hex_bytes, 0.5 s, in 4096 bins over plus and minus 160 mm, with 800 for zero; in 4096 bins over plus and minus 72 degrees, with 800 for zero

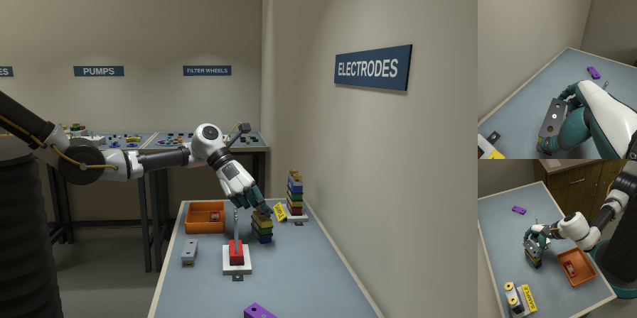R 54 334 791, 51 85 14, 27 0 -96, 51, tips 15 1 125, 15 91 125, 6 44 65, -10 41 57, -21 40 52. Base. Camera 432, 0 26 97, 100 0 0

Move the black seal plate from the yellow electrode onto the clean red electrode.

6E2A9F45F7928018BA9F380080080080080080080080D7F67F58207ED7FB810800800800800
